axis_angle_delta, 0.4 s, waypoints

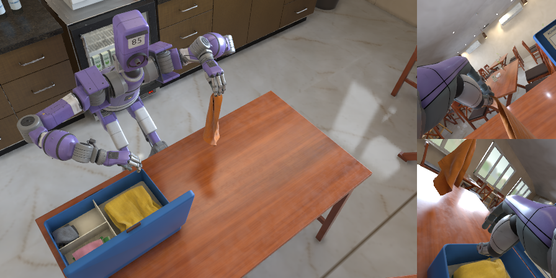R 499 -233 178, 27 38 -88, 51 72 47, 30, tips 15 24 124, 21 69 125, 4 69 126, -13 70 122. L 525 179 397, 58 -12 -81, -79 16 -59, 0, tips 14 -40 125, 21 -48 125, 4 -48 126, -13 -47 122. Base. Camera 1402 -589 1486, -49 41 -77, 61 79 3

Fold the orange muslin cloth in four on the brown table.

right position: 0.1 -0.1 -0.1; rotation: 0.67 0.73 0.14 0.1; thumb: 0.0 0.0 0.0; index: 0.0 0.0 0.0; middle: 0.0 0.0 -0.1
left position: 0.2 -0.2 0.0; rotation: 0.71 0.70 0.05 0.1; thumb: 0.2 -1.4 -0.5; index: -0.1 0.6 -0.3; middle: 0.0 0.4 -0.2; ring: 0.0 -0.1 0.0
